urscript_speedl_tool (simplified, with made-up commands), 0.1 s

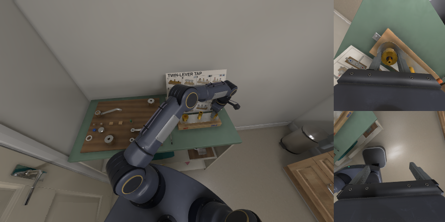R 469 297 99, 0 100 0, 90 0 -43, 110. L 320 639 478, 0 100 0, -74 0 -67, 42. Base. Head 25 52. Camera 1584, 0 78 62, 100 0 0

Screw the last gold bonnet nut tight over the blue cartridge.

right: speedl(in_tool([0.000, 0.000, 0.000, 0.00, 0.00, 0.00]), a=5)
right: rq_move(0)
left: speedl(in_tool([-0.004, -0.001, 0.000, 0.00, 0.00, 2.05]), a=5)
left: rq_move(181)
set_base([0.000, 0.000, 0.00])
set_head([0.00, 0.00])
